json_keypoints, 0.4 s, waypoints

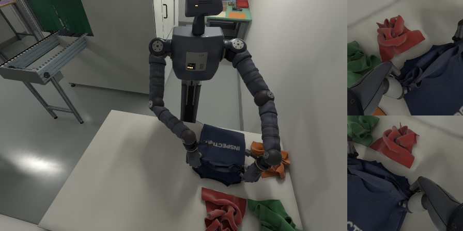R 578 40 886, -41 40 -82, 87 -10 -48, 2, tips 17 36 125, 21 54 127, 4 52 126, -12 45 121, -28 49 110. L 629 248 886, -55 -16 -82, -82 31 48, 2, tips 14 -33 125, 21 -50 126, 6 -51 126, -12 -47 121, -28 -88 109. Base. Camera 1016 -88 1767, -66 -4 -75, -5 100 -1
{"right": {"points": [627.0, -8.2, 984.6, 568.3, 40.9, 891.5, 587.8, 38.7, 880.8], "thumb": [16.8, 35.7, 125.2], "index": [21.1, 54.1, 126.7], "middle": [3.9, 52.0, 125.7], "ring": [-11.8, 45.5, 120.8], "little": [-28.0, 49.0, 109.5]}, "left": {"points": [694.2, 266.9, 984.9, 619.5, 251.1, 891.7, 637.8, 244.0, 880.9], "thumb": [14.2, -33.3, 124.8], "index": [21.2, -50.1, 125.6], "middle": [5.6, -51.3, 125.7], "ring": [-12.4, -46.5, 121.2], "little": [-27.6, -88.3, 109.5]}, "base": [0.0, 0.0, 0.000]}

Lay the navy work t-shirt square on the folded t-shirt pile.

{"right": {"points": [627.3, -7.2, 985.6, 560.0, 41.8, 896.7, 595.8, 38.0, 877.0], "thumb": [15.0, 25.5, 124.5], "index": [21.3, 67.1, 126.2], "middle": [4.2, 66.3, 125.2], "ring": [-12.9, 67.7, 121.7], "little": [-29.0, 70.5, 110.1]}, "left": {"points": [694.0, 266.8, 984.5, 611.1, 254.1, 896.1, 645.7, 240.8, 875.7], "thumb": [15.0, -25.5, 124.0], "index": [21.2, -67.6, 125.4], "middle": [4.3, -65.8, 125.1], "ring": [-12.8, -66.8, 122.6], "little": [-27.7, -74.4, 109.8]}, "base": [0.3, 0.0, 0.000]}
